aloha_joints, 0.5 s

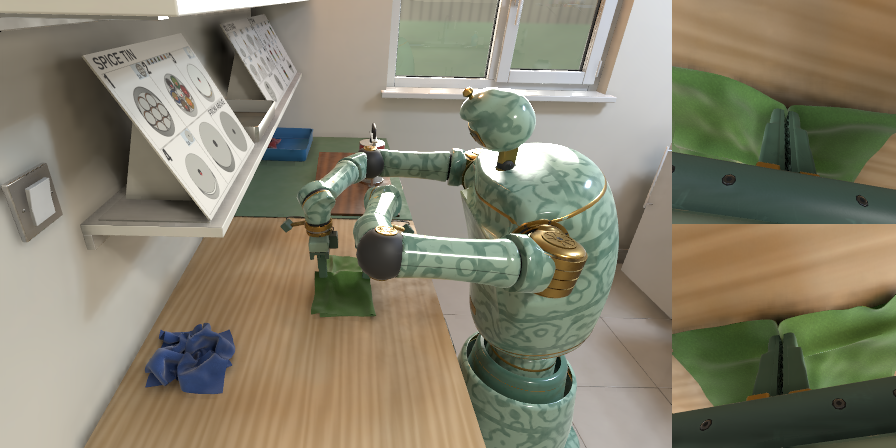R joints 109 10 -91 78 -121 111 31, 564 -14 38, -9 0 -100, 1 -100 0, 2. L joints 115 11 -96 112 117 -101 133, 451 -16 38, 14 -1 -99, -1 100 -1, 2. Torso joints 153. Base. Camera 513 913 676, 2 -88 -47, -100 -3 2
[1.999, 0.193, -1.684, 1.951, 2.038, -1.760, 2.321, 0.02, 1.902, 0.181, -1.595, 1.363, -2.105, 1.932, 0.547, 0.02, 0.153, 0.000, 0.000, 0.000]

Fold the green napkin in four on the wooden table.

[2.005, 0.193, -1.681, 1.949, 2.047, -1.762, 2.318, 0.00, 1.906, 0.181, -1.593, 1.361, -2.102, 1.937, 0.552, 0.11, 0.153, 0.000, 0.000, 0.000]
